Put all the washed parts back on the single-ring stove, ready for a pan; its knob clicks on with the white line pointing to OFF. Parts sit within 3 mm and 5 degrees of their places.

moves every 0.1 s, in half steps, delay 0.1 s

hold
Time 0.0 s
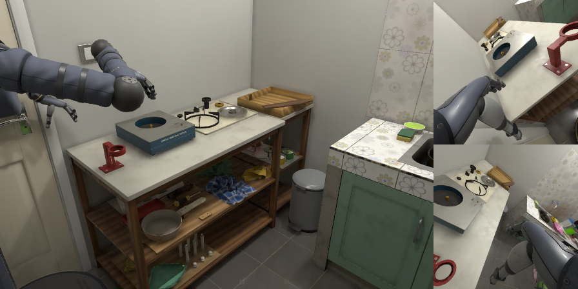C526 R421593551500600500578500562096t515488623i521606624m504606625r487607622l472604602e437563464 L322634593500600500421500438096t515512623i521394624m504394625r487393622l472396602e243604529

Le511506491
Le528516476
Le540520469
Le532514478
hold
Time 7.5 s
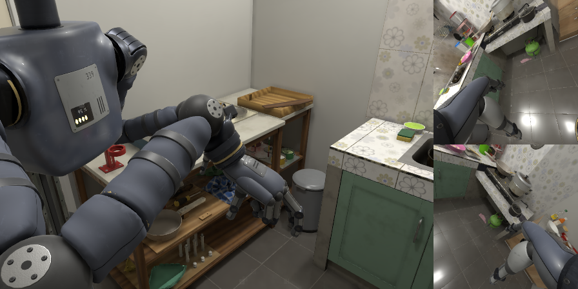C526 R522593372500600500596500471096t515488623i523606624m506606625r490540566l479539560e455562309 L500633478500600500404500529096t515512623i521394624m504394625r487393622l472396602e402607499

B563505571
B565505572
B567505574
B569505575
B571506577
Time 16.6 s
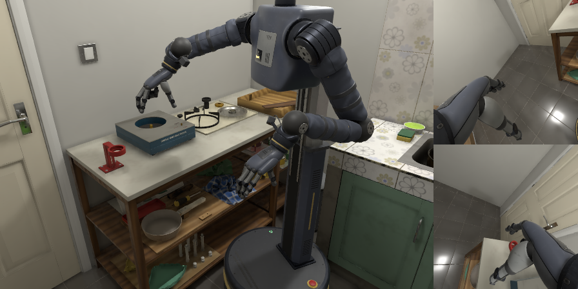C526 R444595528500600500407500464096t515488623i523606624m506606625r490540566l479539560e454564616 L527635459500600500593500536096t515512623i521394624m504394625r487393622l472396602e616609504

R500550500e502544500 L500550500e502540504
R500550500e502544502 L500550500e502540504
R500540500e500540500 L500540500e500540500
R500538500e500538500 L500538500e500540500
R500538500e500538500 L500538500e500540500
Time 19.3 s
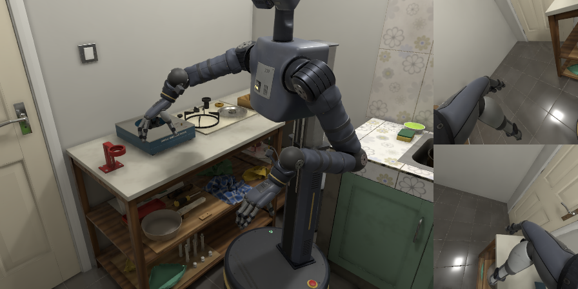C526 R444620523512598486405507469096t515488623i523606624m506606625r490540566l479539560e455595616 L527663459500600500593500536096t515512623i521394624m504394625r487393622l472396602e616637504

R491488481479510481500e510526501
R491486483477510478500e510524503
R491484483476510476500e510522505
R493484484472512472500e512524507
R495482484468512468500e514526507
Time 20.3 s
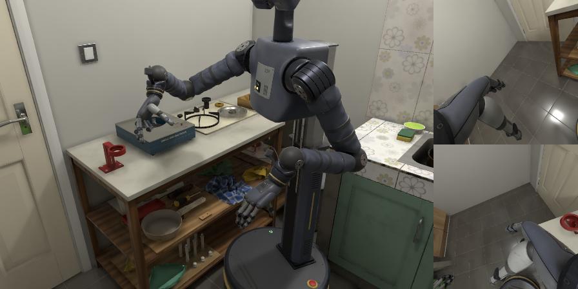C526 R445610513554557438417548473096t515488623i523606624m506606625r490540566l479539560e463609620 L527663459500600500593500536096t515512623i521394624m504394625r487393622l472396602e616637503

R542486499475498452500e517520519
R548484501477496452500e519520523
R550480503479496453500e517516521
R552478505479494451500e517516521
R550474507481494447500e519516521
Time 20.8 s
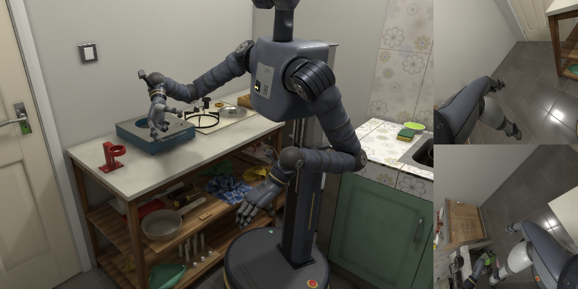C526 R457605513570518431442571459096t515488623i523606624m506606625r490540566l479539560e467613624 L527663459500600500593500536096t515512623i521394624m504394625r487393622l472396602e616637503

R547470511484494445500e519514523
R545468515484494443500e518514525
R539466517484496441500e520514525
R529462518484496439500e520514525
R521462521486496437500e520512525
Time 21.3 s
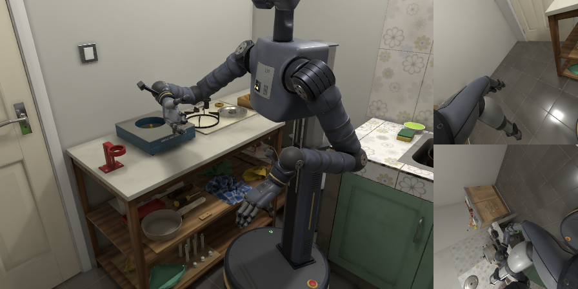C526 R470594516569468435486582445096t515488623i523606624m506606625r490540566l479539560e472617631 L527663459500600500593500536096t515512623i521394624m504394625r487393622l472396602e616637504

R513462523488498435500e522512526
R502462524488498431500e524510526
R490466525491498429500e524510526
R480472525493498427500e524510526
R472480526495500426500e524508528
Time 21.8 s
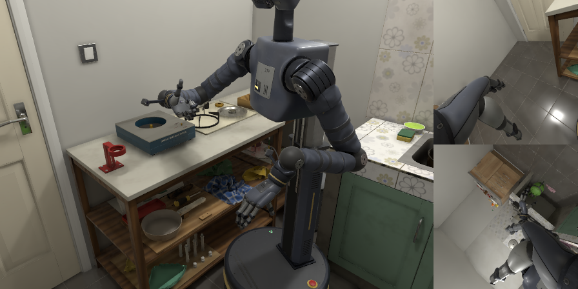C526 R470582522535426442536568436096t515488623i523606624m506606625r490540566l479539560e478619638 L527663459500600500593500536096t515512623i521394624m504394625r487393622l472396602e616637504

R464490526495500424500e524506530
R460498525497500422500e526506528
R456510523499498420500e526506528
R453522521499498418500e526504528
R453534521502498416500e526502528
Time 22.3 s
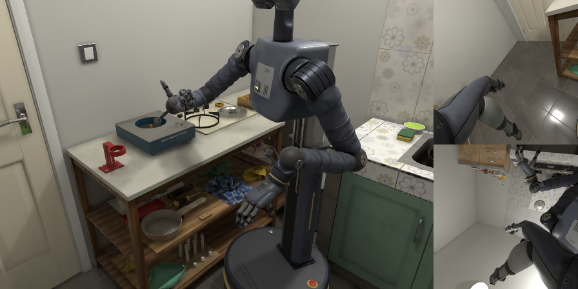C526 R458580529476420444572524435096t515488623i523606624m506606625r490540566l479539560e484621646 L527663459500600500593500536096t515512623i521394624m504394625r487393622l472396602e616637504

R455548521504498416500e528500528
R461562519504496416500e526500528
R469572518506496414500e526498528
R477580517506496412500e526496528
R489588517506494412500e526494528
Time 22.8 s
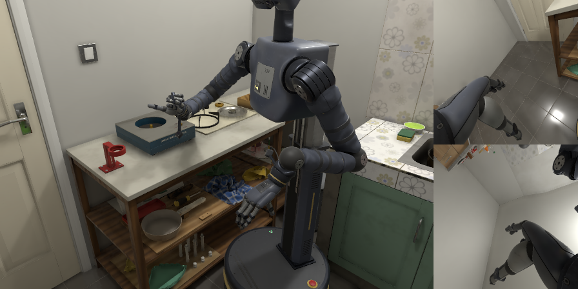C526 R445597535428464441569466437096t515488623i523606624m506606625r490540566l479539560e491620654 L527663459500600500593500536096t515512623i521394624m504394625r487393622l472396602e616637503

R503594516506492412500e526494526
R515596517506492412500e526492526
R527594518506492412500e524492526
R537588516504492412500e524492524
R547578517504490414500
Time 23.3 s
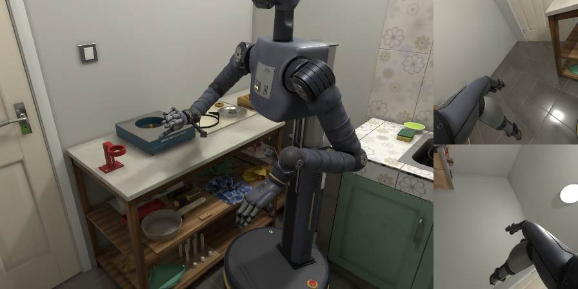C526 R447625539430531435526426437096t515488623i523606624m506606625r490540566l479539560e498618661 L527663459500600500593500536096t515512623i521394624m504394625r487393622l472396602e616637504

R547556515503488418500
R525516514500488438500e532512508
R491472513498490470500e530520496
R461450519500496500500e527526488
R444442528503500516500e525530482
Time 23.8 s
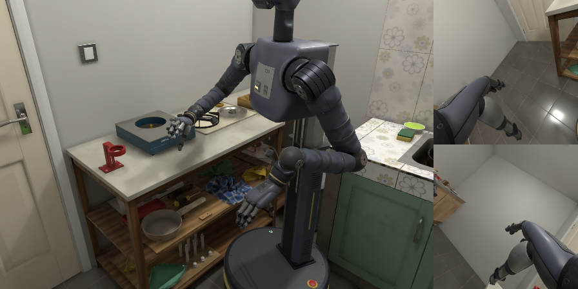C526 R455635543468564430485424437096t515488623i523606624m506606625r490540566l479539560e506620664 L527663459500600500593500536096t515512623i521394624m504394625r487393622l472396602e616637504

R437446540505504520500e525530482
R438450554507508520500e527528480
R442458564509512521500e529526482
R447464575511514519500e531526482
R452470583513516515500e531524480
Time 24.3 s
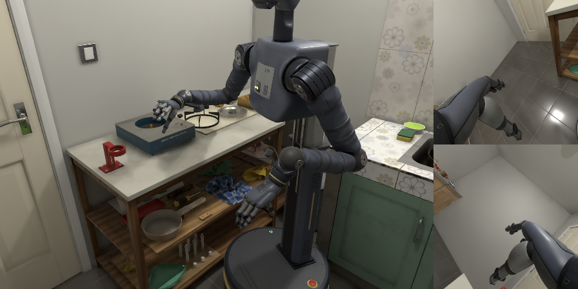C526 R439621556454561435495426433096t515488623i523606624m506606625r490540566l479539560e514627659 L527663459500600500593500536096t515512623i521394624m504394625r487393622l472396602e616637504

R458476591513516511500e531522480
R465484600513518509500e533520482
R473492606516520507500e535520482
R481498611516520505500e533518482
R491504614516520501500e535516482
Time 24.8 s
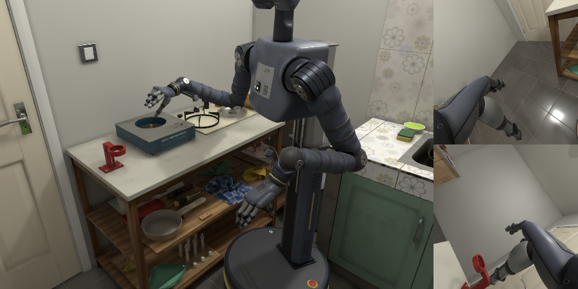C526 R428615583438563452491434425096t515488623i523606624m506606625r490540566l479539560e523633654 L527663459500600500593500536096t515512623i521394624m504394625r487393622l472396602e616637503

R500508616516520499500e535514482
R510512617516522497500e535512482
R520516616516522493500e535512484
R531520612517520491500e535510484
R539522611517520489500e535508484
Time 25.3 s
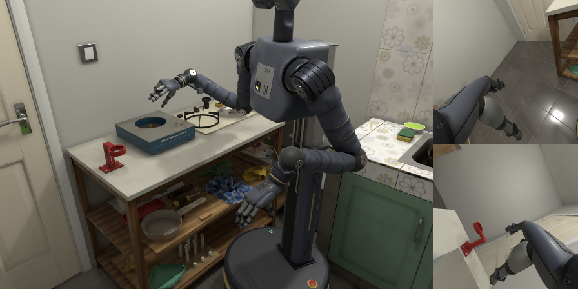C526 R430618615433569474475446420096t515488623i523606624m506606625r490540566l479539560e533637649 L527663459500600500593500536096t515512623i521394624m504394625r487393622l472396602e616637503

R545526609515522489500e535506484
R553528606513522487500e535506484
R559528604509524483500e533504486
R563530604507526480500e533500492
R567532605505528478500e532498494
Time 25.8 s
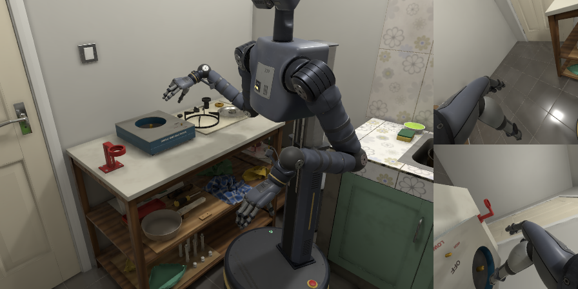C526 R446627649440580498450461423096t515488623i523606624m506606625r490540566l479539560e544639643 L527663459500600500593500536096t515512623i521394624m504394625r487393622l472396602e616637503

R571534609502534476500e532494498
R573532611498538474500e532492504
R575532611494542474500e530488508
R579528613490546475500e529486512
R583526614487548477500e527484516
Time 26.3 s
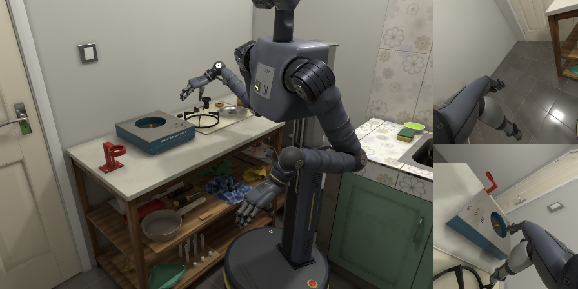C526 R465636677460591512423473442096t515488623i523606624m506606625r490540566l479539560e551638644 L527663459500600500593500536096t515512623i521394624m504394625r487393622l472396602e616637503

R583520612487550479500e525482518
R583516608487552479500e525480520
R582512600487552483500e523480520
R576508589489550487500e519482517
R571504579489546489500
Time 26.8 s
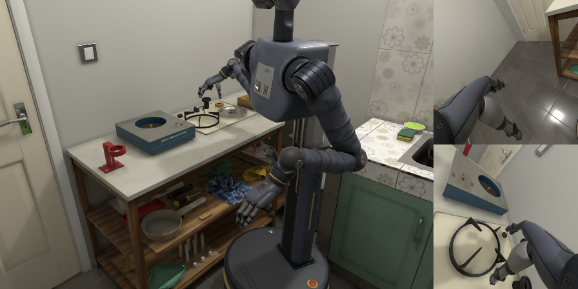C526 R490641706484598512402486488096t515488623i523606624m506606625r490540566l479539560e558633648 L527663459500600500593500536096t515512623i521394624m504394625r487393622l472396602e616637504

R566502568491540491500
R560500560492536493500
R555498552492534493500
R549498543492530495500
R544498537494526498500
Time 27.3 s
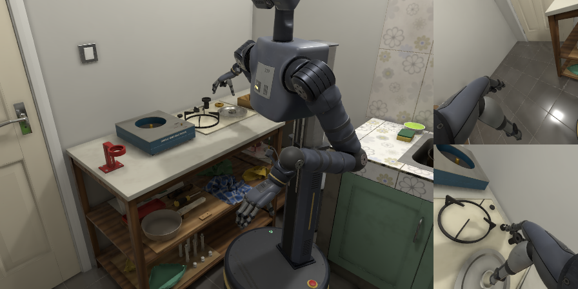C526 R510642725496600505404494529096t515488623i523606624m506606625r490540566l479539560e563627653 L527663459500600500593500536096t515512623i521394624m504394625r487393622l472396602e616637504

R540498531496522498500
R532498526496518498500
R525498520498514498500e500496506
R519498513498512498500e498500502
R513498509498508500500
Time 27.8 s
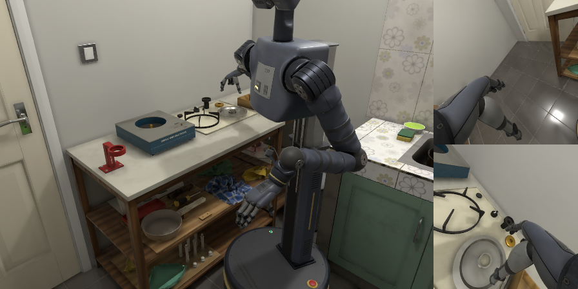C526 R519642732498600502411497545096t515488623i523606624m506606625r490540566l479539560e565625655 L527663459500600500593500536096t515512623i521394624m504394625r487393622l472396602e616637504

R508498505500504500500
hold
R500500500
hold
hold
R500520500500504500500t500505501i500492501m500495500
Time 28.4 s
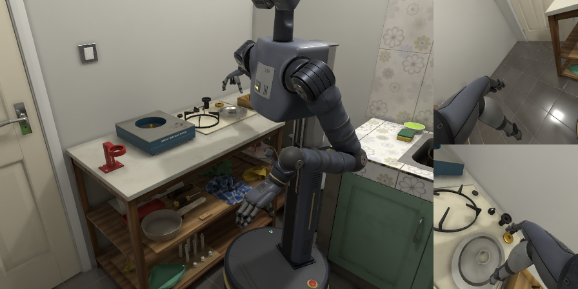C526 R521641733498600501412498548096t515488623i523606624m506606625r490540566l479539560e565625655 L527663459500600500593500536096t515512623i521394624m504394625r487393622l472396602e616637504

R500540500498510500500t500512501i500485501m500488500
R500562500498514500500t500512501i500486500m500488500
R500576500500516498500t500512500i501496500m500488500
R500572498502516500500t500505500i501497500m500495500
R500558498502512500500t500501500i500499500m501500500
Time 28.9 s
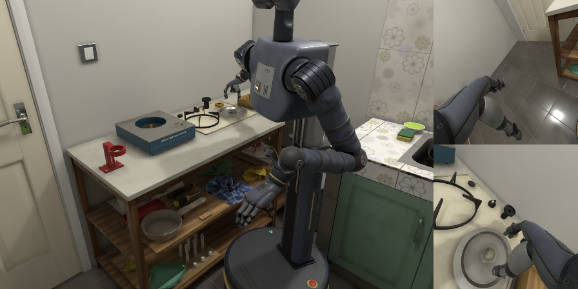C526 R521656733499600501418499558073t515503624i524591625m506591625r490540566l479539560e563630650 L527663459500600500593500536096t515512623i521394624m504394625r487393622l472396602e616637503

R500540500500508500500t500509500i499493500m500496500r500500499l500500499
R500524500500506500500t500502500i500499500m500497500r500500499l500499500
R498510500t500510500i500495500m500494499r500500499l500500499
R500502500t500497500i500502500m501500500r500500501l500500501
Ri500502500m500501500r500500501
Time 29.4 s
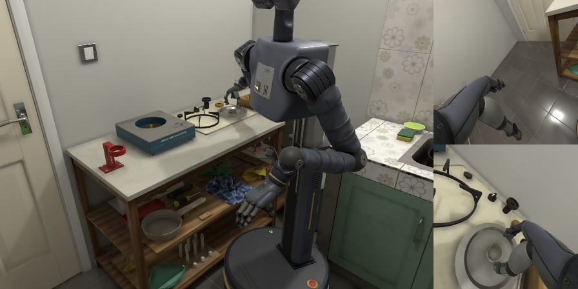C526 R521664733498600501422498563060t515511625i524585625m506586625r490540565l479539559e561633645 L527663459500600500593500536096t515512623i521394624m504394625r487393622l472396602e616637504

hold
hold
R500500500
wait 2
Re508496501
Re534482506
